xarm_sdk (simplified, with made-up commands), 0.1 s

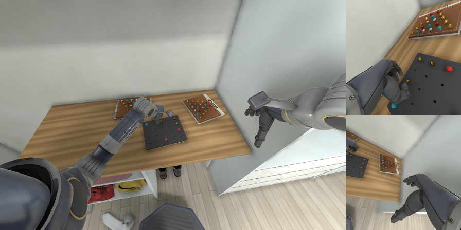R 390 -181 297, 0 0 -100, 100 2 0, 96, tips 15 -12 123, 21 106 124, 4 106 125, -13 107 122, -28 104 102. L 563 181 38, 1 0 -100, -100 5 0, 11, tips 17 -29 106, 18 -66 108, 7 -44 74, -10 -40 66, -21 -39 60. Base. Camera 110 15 619, 65 13 -75, 19 -98 0
right.set_servo_cartesian([389.6, -181.0, 297.2, -179.9, -0.2, 91.0])
right.set_gripper_position(850)
right.move_thumb(14.9, -12.1, 123.1)
right.move_index(21.1, 105.7, 124.2)
right.move_middle(3.9, 106.3, 125.3)
right.move_ring(-12.5, 106.7, 121.6)
right.move_little(-28.2, 104.4, 102.2)
left.set_servo_cartesian([563.2, 180.8, 37.9, -179.7, 0.3, -92.9])
left.set_gripper_position(99)
left.move_thumb(17.4, -28.7, 106.2)
left.move_index(17.7, -66.1, 107.6)
left.move_middle(6.6, -43.6, 74.4)
left.move_ring(-9.5, -40.1, 65.6)
left.move_little(-21.5, -39.2, 59.7)
base.move(0.0, 0.0, 0.0)

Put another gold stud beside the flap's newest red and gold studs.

right.set_servo_cartesian([389.7, -181.1, 297.0, -179.8, -0.2, 91.0])
left.set_servo_cartesian([562.8, 180.7, 32.4, -179.8, 0.2, -92.7])
left.set_gripper_position(101)
left.move_thumb(17.4, -28.8, 106.0)
left.move_middle(6.5, -43.6, 74.0)
left.move_little(-21.4, -39.2, 59.3)
